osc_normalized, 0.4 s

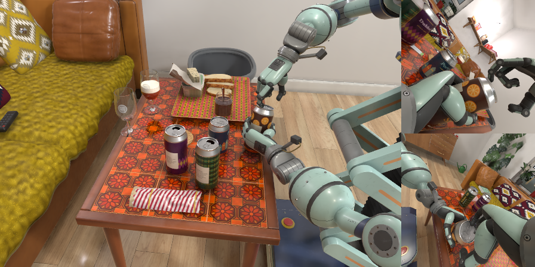R 379 -196 157, 1 -1 -100, 73 68 0, 38, tips 15 10 113, 14 83 114, 6 43 74, -10 40 66. L 400 -193 87, -15 -99 -1, -99 15 -1, 36, tips 15 -18 124, 20 -74 125, 3 -64 125, -12 -73 121. Camera 508 632 641, 8 -80 -60, -99 -11 1

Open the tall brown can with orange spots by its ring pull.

[-0.002, -0.006, 0.028, -0.078, 0.069, -0.011, 0.35, 0.000, 0.000, 0.000, 0.000, 0.000, 0.000, 0.000, 0.000, 0.000, 0.000, 0.000, 0.000, 0.000, 0.000, 0.000, 0.000, 0.000, 0.000, 0.60, 0.000, 0.000, 0.000, 0.000, 0.000, 0.000, 0.000, 0.000, 0.000, 0.000, 0.000, 0.000]
